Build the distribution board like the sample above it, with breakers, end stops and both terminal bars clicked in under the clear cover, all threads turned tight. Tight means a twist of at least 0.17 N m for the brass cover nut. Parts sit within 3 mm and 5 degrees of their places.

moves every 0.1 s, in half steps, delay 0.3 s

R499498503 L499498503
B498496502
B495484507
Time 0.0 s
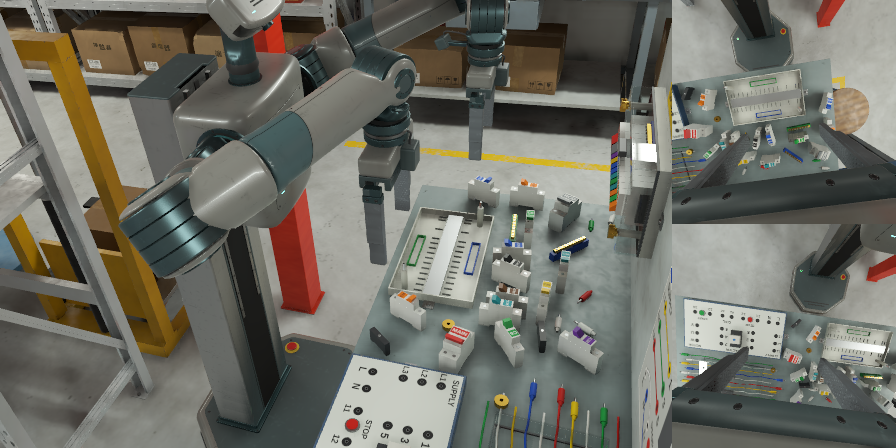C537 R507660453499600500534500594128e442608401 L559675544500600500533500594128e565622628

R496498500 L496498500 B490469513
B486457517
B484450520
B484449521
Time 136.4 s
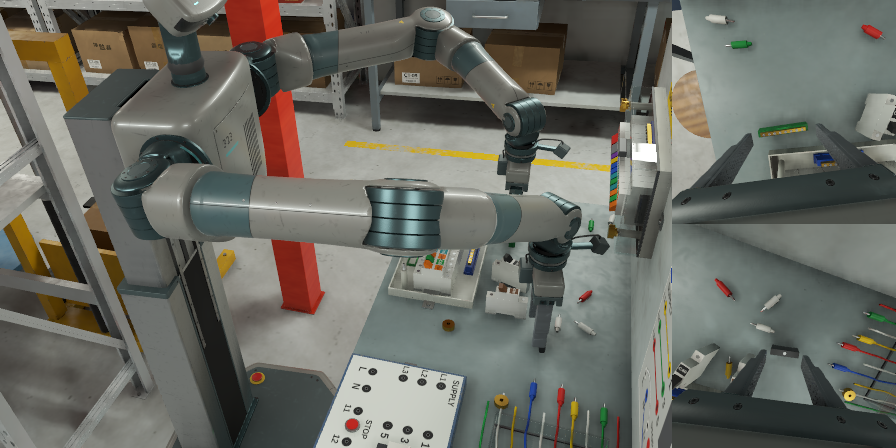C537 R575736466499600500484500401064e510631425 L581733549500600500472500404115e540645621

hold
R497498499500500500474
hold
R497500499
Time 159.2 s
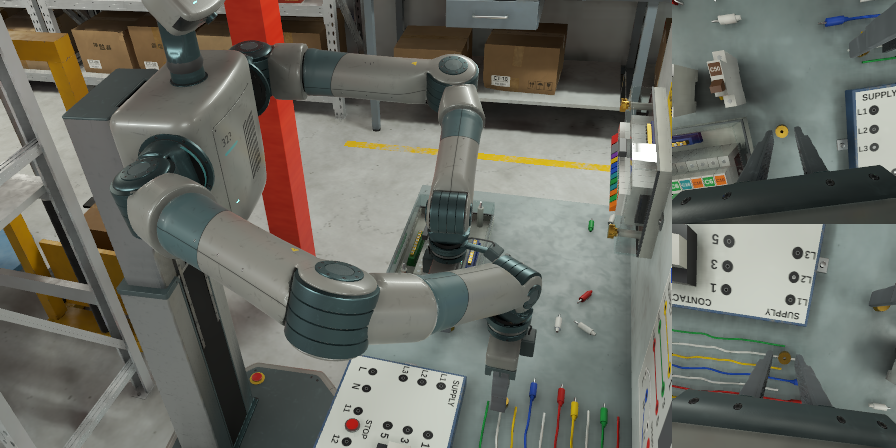C537 R550737431499600500533500594040e485634389 L533737478500600501467500406039e544648559

L499498503
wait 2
R500506500 L501508504
R502516499 L501520504
R502524499e512514510 L501528504
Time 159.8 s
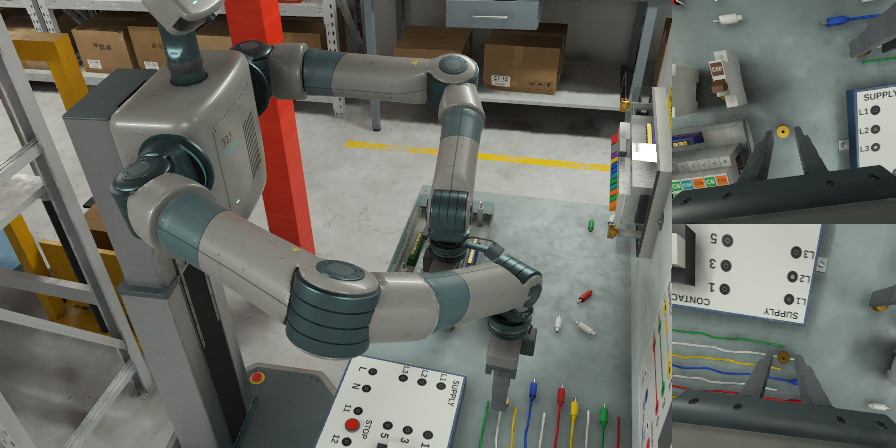C537 R550737431499600500533500594040e486634389 L534737478500600501467500406039e544648560

R501526502 L501528504
R499518503 L499520504
hold
hold
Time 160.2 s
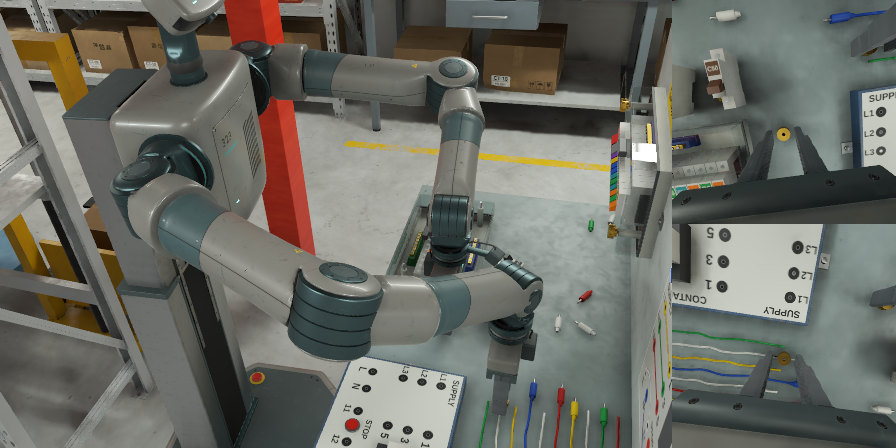C537 R551741431499600500533500594040e487635390 L534741478500600500467500406039e544651560

hold
R498498501500500500471 L498498501500500500472
hold
hold
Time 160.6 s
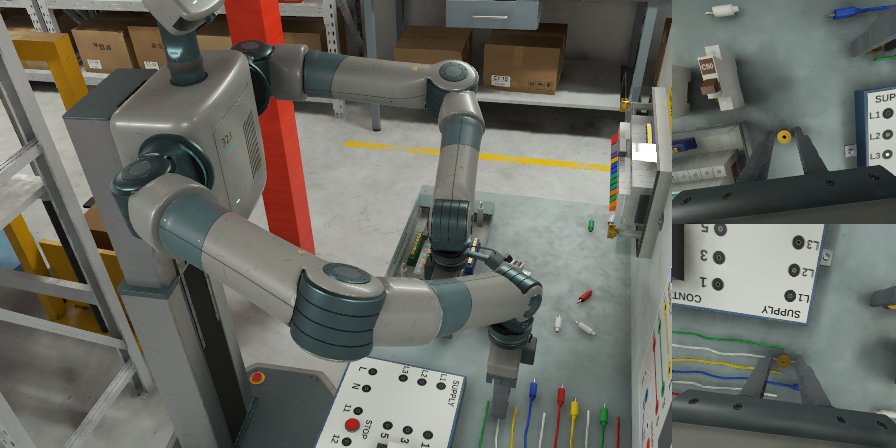C537 R551742431499600500533500594040e487636390 L534742479500600501467500406039e544652560

hold
R499498503
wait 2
L499478503
R499494503 L499454504
R499476503 L501420510498494501500
